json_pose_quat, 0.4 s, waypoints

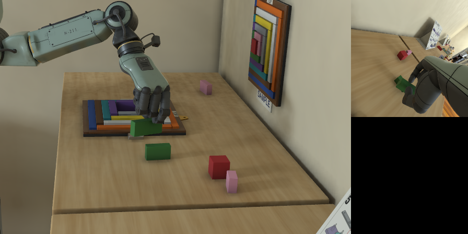R 473 174 76, 0 -4 -100, 96 -30 1, 6, tips 22 37 129, 24 70 131, 8 54 75, -13 51 67. Base. Camera 1295 -821 542, -57 75 -33, 79 61 5
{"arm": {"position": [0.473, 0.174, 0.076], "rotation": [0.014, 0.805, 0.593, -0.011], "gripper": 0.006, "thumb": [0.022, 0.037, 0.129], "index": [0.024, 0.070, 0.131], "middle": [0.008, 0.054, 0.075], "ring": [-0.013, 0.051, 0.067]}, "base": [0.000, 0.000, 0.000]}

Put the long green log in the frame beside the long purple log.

{"arm": {"position": [0.381, 0.235, 0.074], "rotation": [0.018, 0.655, 0.755, -0.014], "gripper": 0.000, "thumb": [0.023, 0.045, 0.126], "index": [0.025, 0.064, 0.127], "middle": [0.008, 0.054, 0.076], "ring": [-0.013, 0.051, 0.068]}}
